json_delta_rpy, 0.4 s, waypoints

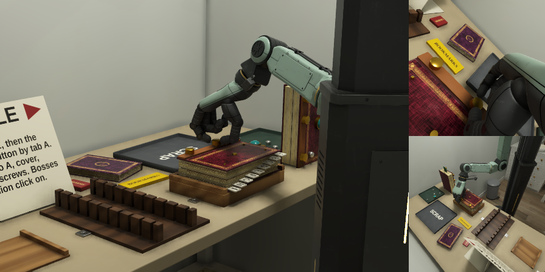R 418 283 91, 1 0 -100, 45 89 0, 11, tips 22 35 128, 23 78 131, 8 52 89, -13 49 79. Base. Camera -1185 340 535, 97 -2 -26, -1 -100 1

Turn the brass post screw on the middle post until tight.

{"arm": {"position": {"x": -0.1, "y": 1.8, "z": 0.0}, "rotation": {"roll": -0.2, "pitch": 0.3, "yaw": 32.7}, "thumb": {"thumb_x": 0.1, "thumb_y": -0.6, "thumb_z": -0.1}, "index": {"index_x": 0.0, "index_y": 0.2, "index_z": 0.0}, "middle": {"middle_x": 0.0, "middle_y": -0.2, "middle_z": -0.1}, "ring": {"ring_x": 0.0, "ring_y": 0.0, "ring_z": 0.1}}, "base": {"forward": 0.3, "left": 0.0, "turn_left": 0.0}}
